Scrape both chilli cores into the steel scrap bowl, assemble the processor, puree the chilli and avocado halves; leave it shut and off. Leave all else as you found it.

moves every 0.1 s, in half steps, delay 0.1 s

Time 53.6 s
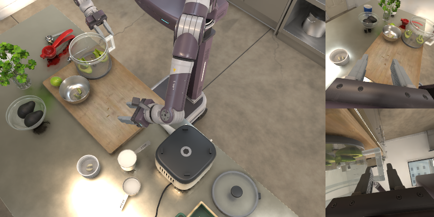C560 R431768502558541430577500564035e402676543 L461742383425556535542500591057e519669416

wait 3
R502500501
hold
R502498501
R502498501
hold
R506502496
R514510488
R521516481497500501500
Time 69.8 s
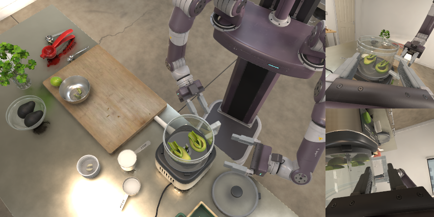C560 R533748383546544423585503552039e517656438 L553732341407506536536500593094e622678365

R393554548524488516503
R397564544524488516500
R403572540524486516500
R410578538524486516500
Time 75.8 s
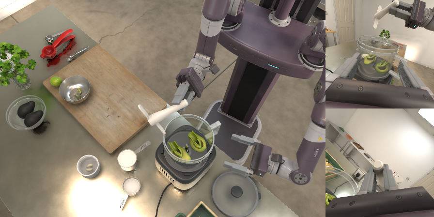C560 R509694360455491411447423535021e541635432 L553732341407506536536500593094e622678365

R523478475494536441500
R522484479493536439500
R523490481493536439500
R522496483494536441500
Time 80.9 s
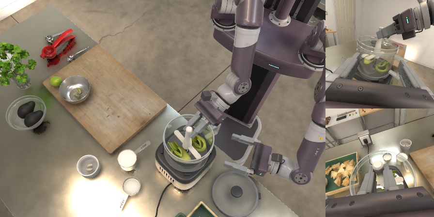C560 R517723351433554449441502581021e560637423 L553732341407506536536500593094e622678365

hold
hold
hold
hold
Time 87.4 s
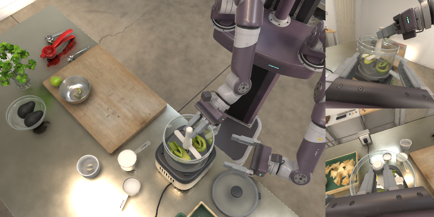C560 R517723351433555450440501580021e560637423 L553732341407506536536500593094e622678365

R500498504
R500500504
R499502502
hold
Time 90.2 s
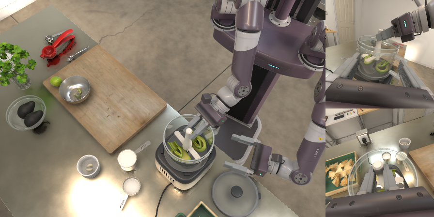C560 R517725351432555451442501582021e560639422 L553732341407506536536500593094e622678365

R500506504500508500500
R500508504504510495500
R501508503507508488500
R500508504508508486500
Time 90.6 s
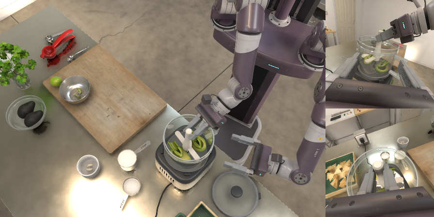C560 R517726351431556455446501584022e561640420 L553732341407506536536500593094e622678365

R500508504509508484500
R501508503509506484500
R501508503508502486500
R501506503508500486500
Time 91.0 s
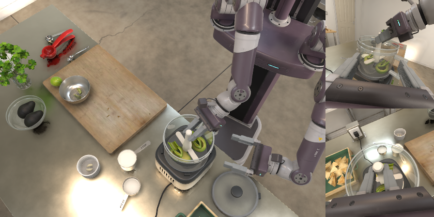C560 R517729351435566463451501587022e559640420 L553732341407506536536500593094e622678365

R501506503505500487490
R501508503503500493500
R500510504
R500512504
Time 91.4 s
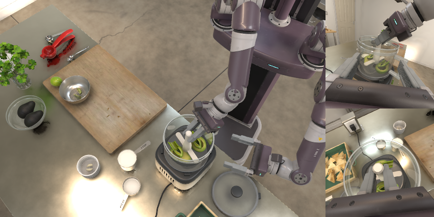C560 R517731351440573466452501588021e558640420 L553732341407507536536500593094e622678365

R501512503
R501510503
R500510504
R500512504
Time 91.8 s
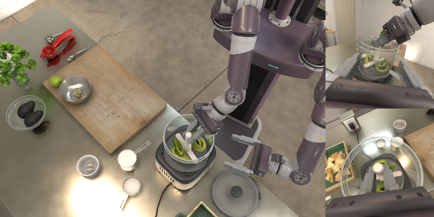C560 R517733351440573466452501588021e558641418 L553732341407506536536500593094e622678365

R500510504
R500510504
R500510504
R500510504
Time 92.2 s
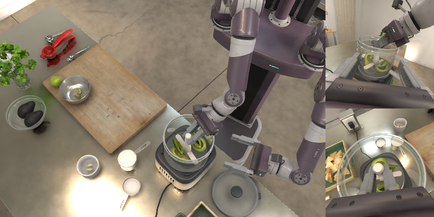C560 R517736351440573466452501587021e558643417 L553732341407506536536500593094e622678365

R500510504
R498498504
R500498504
hold
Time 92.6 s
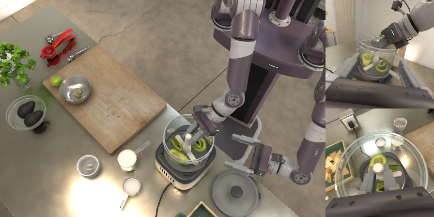C560 R517737351440572466451501587021e558643417 L553732341407506536536500593094e622678365

hold
hold
hold
hold
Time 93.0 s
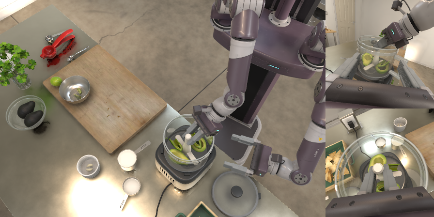C560 R517737351440573466452501587021e558643417 L553732341407506536536500593094e622678365

R500502504
R500508504
R500514504
R500518504
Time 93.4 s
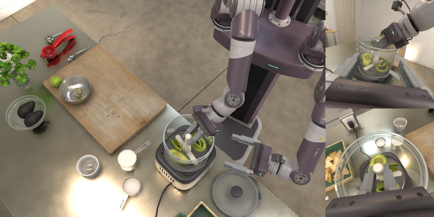C560 R517737351440572466452501587021e558643417 L553732341407506536536500593094e622678365

R498522504
R498524504
hold
hold
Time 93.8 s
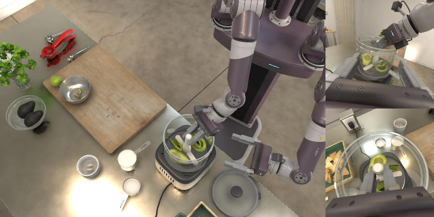C560 R517737351439572466452501588021e558644416 L553732341407506536536500593094e622678364

hold
R500524504501500498518 L505512493501492492497
R500522504500500500500 L513528484501482483500
L522544474502472475497
R495508502 L528558468501464466500
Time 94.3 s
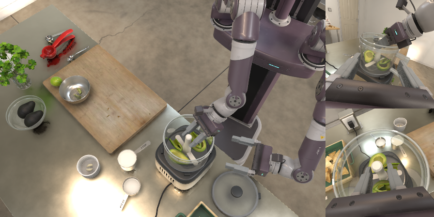C560 R518738351439572466451501587039e558645416 L554735339405512530530498595091e623677365

R500478504 L539572464503454456497
R505446509 L547582461504448450500
R513418510 L553586461503446447497
R517412516 L557582463503446447500
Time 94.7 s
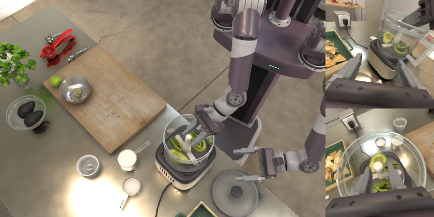C560 R519734352440572466452501587039e559641419 L562751331408540501497491600085e627671369

R514424528499498502500 L552572470502452453497
R507444544500496500500 L543560475503458462500
R496482576501492498500 L532546481502468470497
R488514606503486497500 L522532488501478477500
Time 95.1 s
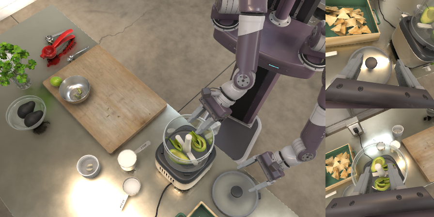C560 R522718357440571464450501587039e561631429 L573767324431567474461496592079e625668373

R487530618503484497500 L510516496499488487497
R491530615503486497500
R497526596503490497500 L499498502500498500497
R499520569503492499500 L499498502500500500500
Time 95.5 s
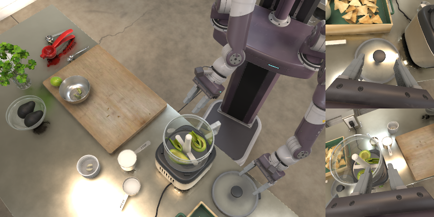C560 R520723380445573459441501581039e558624442 L576771322441574467452500587073e623669374

R501512535503496499500 L500498500500500500497
R499504513 L500498500
hold
hold
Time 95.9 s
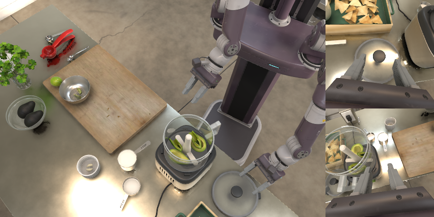C560 R520726388448574458438500578039e557623446 L576771322441574467451500587067e623669374

hold
hold
hold
L485516494
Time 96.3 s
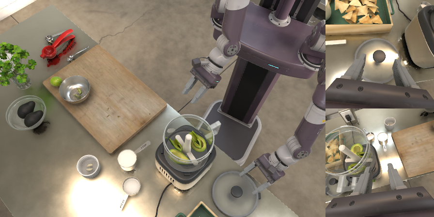C560 R520726389447574458438500578039e557623446 L576771322441574467451500587067e623669374

L470536488500500500496
L465548485
L467548486498500499500
L474542489
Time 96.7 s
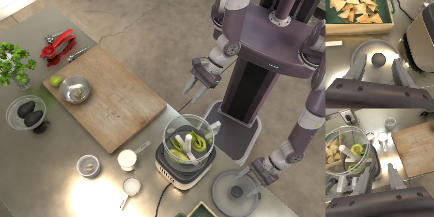C560 R520726388447574458438500578039e557623446 L571778319441574468451499587063e619676372

L485534494
L492530499
L496528500
L497516501
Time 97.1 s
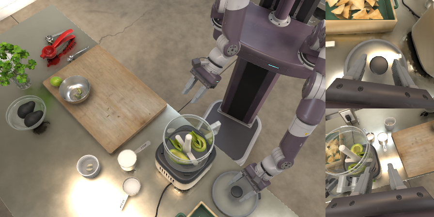C560 R520726388447574458438500578039e557623446 L567786317442574467451500587063e617684370

hold
hold
L501498503500500500460
L501498503500500500460
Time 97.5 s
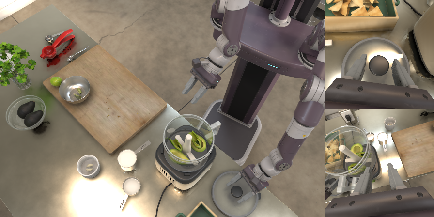C560 R520726388447574458438500578039e557623446 L567789317442574467451500587063e616687370

L500498500500500500460
L500498500500500500490
L501498503500500500490
L501498503500500500490
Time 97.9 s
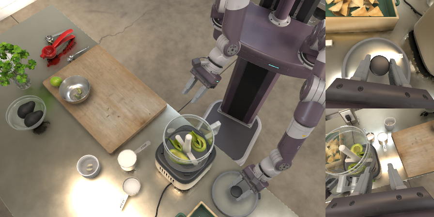C560 R520726388447574458438500578039e557623446 L567789317442574467452500587045e616687370

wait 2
L501474503
L501450503
L499434502
L498426504
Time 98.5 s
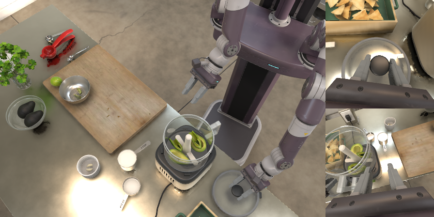C560 R520726388447574458438500578039e557623446 L567784317442574467451500587045e617682370

L499410502
L499394502
L499384502
L499378502
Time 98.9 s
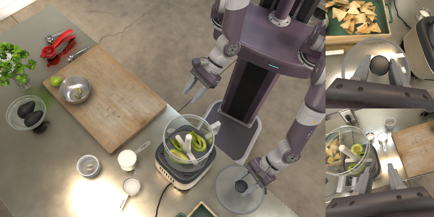C560 R520726388447574458438500578039e557623446 L567766317442574467451501587045e618666373

L499376502500502500500
L497378503500504500500
L491378505500504500500
L487378510500506500500
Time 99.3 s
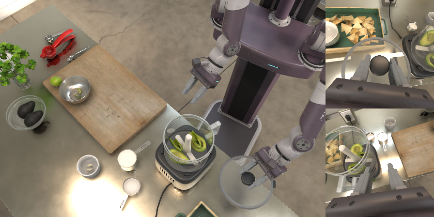C560 R520726388447574458438500578039e557623446 L567741317441574468452501588045e620647379

L479380515500508500500
L465386522500508500500
L442404534499510502500
L423428548499512502500
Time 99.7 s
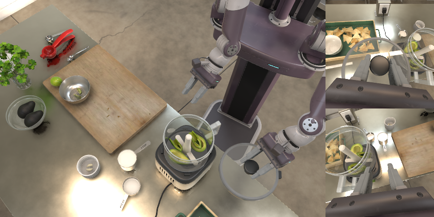C560 R520726388447574458438500578039e557623446 L562716320440575471456501590045e622632387

L408466559500514500500
L401496565500514500500
L402516568501512503500
L406524569501510503500
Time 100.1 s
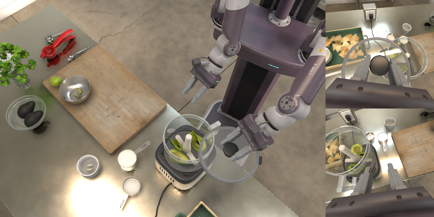C560 R520726389447574458438500578039e557623446 L544708331438575476465501594045e615629393

L410520571499512502500
L416512571499512502500
L432498558499510502500
L453488545500508500500
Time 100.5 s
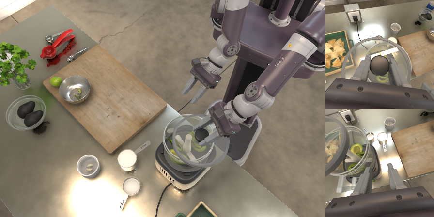C560 R520726388447574458438500578039e557623446 L524713345436575481472501596045e605633396

L477488525
hold
L502496501
hold
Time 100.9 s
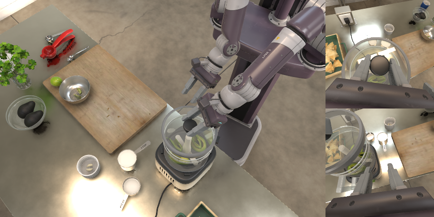C560 R520726389448574458438500578039e557623446 L517712351436575484476501597045e602633398

hold
hold
L501500503
L502504501
L502508501
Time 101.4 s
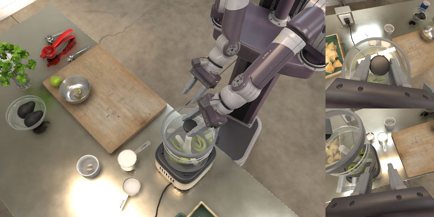C560 R520726389447574458438500578039e557623446 L517712351436575484476500597045e602633398

L502510501
L501510503
L501508503
L503508503
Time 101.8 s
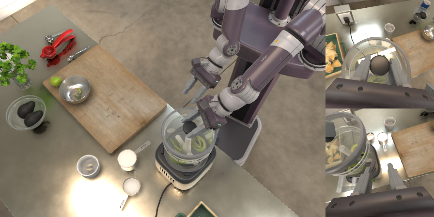C560 R520726388447574458438500578039e557623446 L517714351436575484476500597045e601634397

L503510503
L502510501
L502508501
L502508501
